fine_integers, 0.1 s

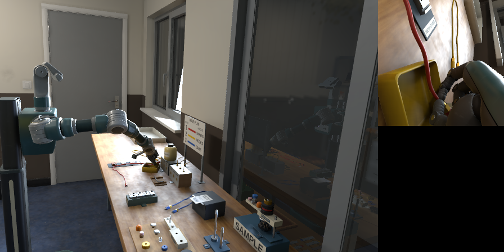R 682 52 33, 52 5 -86, -1 100 5, 0, tips 21 40 106, 21 54 109, 6 45 62, -10 43 56, -22 42 51. Base. Camera 191 -1568 653, 40 90 -20, 92 -39 5
68197,5204,3339,73,25994,653,0,2143,4003,10599,2097,5444,10866,639,4481,6249,-969,4301,5621,-2181,4201,5086,0,0,0

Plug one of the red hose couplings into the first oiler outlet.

66933,5248,3237,176,25385,658,16,1843,4303,10399,1997,4944,10566,639,4481,6349,-977,4313,5610,-2147,4206,5074,21,-12,-7
